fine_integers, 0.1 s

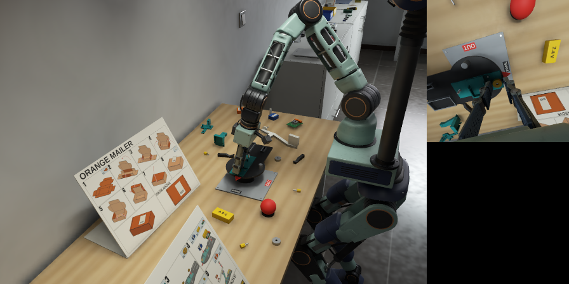R 399 236 100, 22 -1 -98, 1 100 -1, 32. Base. Camera -34 1288 865, 39 -77 -50, -90 -43 -4
39899,23598,9970,159,29223,-128,3196,0,0,0

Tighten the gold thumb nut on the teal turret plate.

40039,23514,10583,151,30664,-153,3197,4,-2,-1
